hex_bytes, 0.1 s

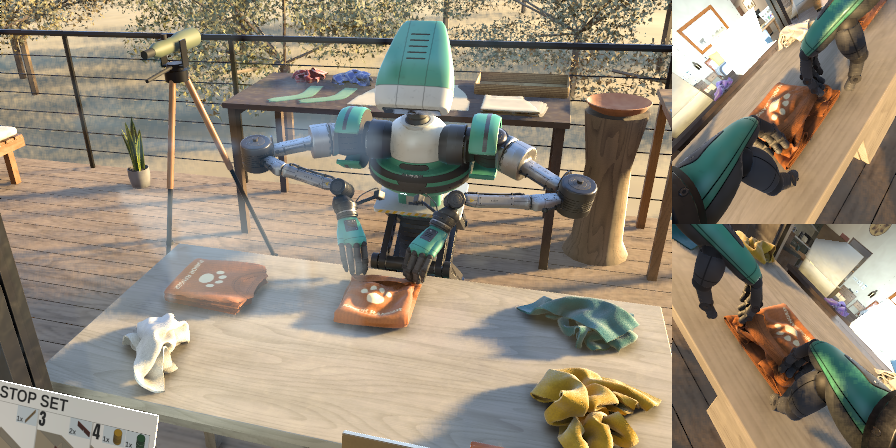R 36 892 1523, 7 99 -10, 15 -11 -98, 34, tips 15 22 124, 21 71 125, 4 71 125, -13 72 122, -28 74 109. L 184 896 1480, -12 99 -3, 70 11 71, 35, tips 15 -22 125, 21 -72 125, 4 -71 126, -13 -72 121, -27 -74 109. Base. Camera 1733, -2 45 89, 100 4 0

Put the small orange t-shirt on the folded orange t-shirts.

81C7B78018317F57E8A5F80080080080080080080080080080080080080080080082683B8007D68127FBA43800800800800800800800800800800800800800800800800800800
